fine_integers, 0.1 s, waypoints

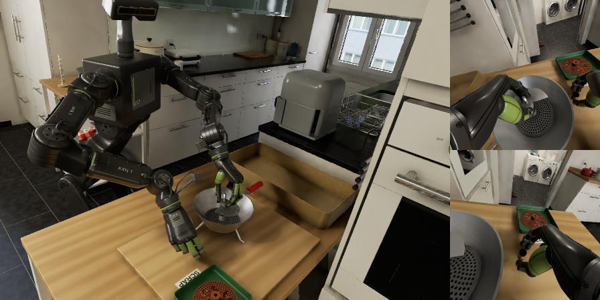R 533 -399 862, 32 24 -92, 65 -76 3, 31, tips 15 24 124, 24 70 125, 6 70 125, -10 41 66, -21 39 59. L 559 -250 940, -2 -35 -94, -99 16 -3, 20, tips 15 -29 124, 23 -64 125, 7 -64 125, -10 -43 56, -22 -42 51. Base. Camera 766 -1016 1527, -25 86 -45, 94 33 10
53268,-39947,86185,-27863,-10315,-5919,3111,1522,2353,12392,2410,6971,12481,633,6957,12493,-969,4067,6568,-2114,3862,5933,55938,-25016,94024,18596,-21887,3714,1990,1528,-2919,12394,2342,-6373,12537,692,-6444,12498,-987,-4292,5582,-2176,-4209,5070,0,0,0

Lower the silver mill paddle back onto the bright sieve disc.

53272,-39903,85593,-27914,-10318,-5893,2578,1523,2743,12344,2412,6678,12483,634,6689,12495,-972,4070,6586,-2148,3887,5845,55938,-25016,91624,18599,-21897,3751,565,1686,-4435,11974,2235,-5691,12267,628,-5736,12250,-999,-4317,5572,-2070,-4029,5211,-16,39,1
